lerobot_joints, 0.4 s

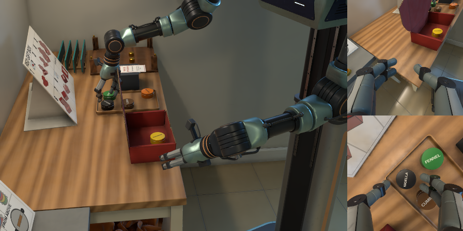R joints 12 34 60 26 -66 137, 470 -561 63, 13 -17 -98, -88 -48 -4, 60, tips 0 -39 145, 12 38 146, -12 38 146. L joints 0 -4 89 46 -72 0, 486 43 145, 29 -73 -62, -96 -23 -17, 34, tips 0 26 146, 12 -25 147, -12 -25 147. Torso joints 915. Base. Camera 922 894 834, -40 -77 -50, -89 46 0
{"right_j1.pos": 11.6, "right_j2.pos": 34.1, "right_j3.pos": 60.0, "right_j4.pos": 26.4, "right_j5.pos": -66.3, "right_j6.pos": 137.5, "right_grip.pos": 48, "right_thumb_x.pos": 0.0, "right_thumb_y.pos": -39.5, "right_thumb_z.pos": 145.2, "right_index_x.pos": 11.5, "right_index_y.pos": 38.1, "right_index_z.pos": 146.4, "right_middle_x.pos": -11.5, "right_middle_y.pos": 37.9, "right_middle_z.pos": 146.2, "left_j1.pos": 0.2, "left_j2.pos": -3.7, "left_j3.pos": 89.0, "left_j4.pos": 46.4, "left_j5.pos": -72.4, "left_j6.pos": 0.3, "left_grip.pos": 27, "left_thumb_x.pos": 0.0, "left_thumb_y.pos": 26.3, "left_thumb_z.pos": 145.6, "left_index_x.pos": 11.5, "left_index_y.pos": -24.7, "left_index_z.pos": 147.0, "left_middle_x.pos": -11.5, "left_middle_y.pos": -25.4, "left_middle_z.pos": 146.6, "t1.pos": 915.1, "forward.pos": 0.0, "left.pos": 0.0, "turn_left.pos": 0.0}

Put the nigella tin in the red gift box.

{"right_j1.pos": 14.9, "right_j2.pos": 31.2, "right_j3.pos": 50.7, "right_j4.pos": 24.3, "right_j5.pos": -60.3, "right_j6.pos": 134.5, "right_grip.pos": 52, "right_thumb_x.pos": 0.0, "right_thumb_y.pos": -42.6, "right_thumb_z.pos": 145.1, "right_index_x.pos": 11.5, "right_index_y.pos": 41.4, "right_index_z.pos": 146.3, "right_middle_x.pos": -11.5, "right_middle_y.pos": 41.2, "right_middle_z.pos": 146.1, "left_j1.pos": 0.1, "left_j2.pos": -3.7, "left_j3.pos": 89.0, "left_j4.pos": 46.4, "left_j5.pos": -72.4, "left_j6.pos": 0.3, "left_grip.pos": 27, "left_thumb_x.pos": 0.0, "left_thumb_y.pos": 26.4, "left_thumb_z.pos": 145.8, "left_index_x.pos": 11.5, "left_index_y.pos": -24.8, "left_index_z.pos": 146.9, "left_middle_x.pos": -11.5, "left_middle_y.pos": -26.2, "left_middle_z.pos": 146.8, "t1.pos": 915.1, "forward.pos": 0.0, "left.pos": 0.0, "turn_left.pos": 0.0}
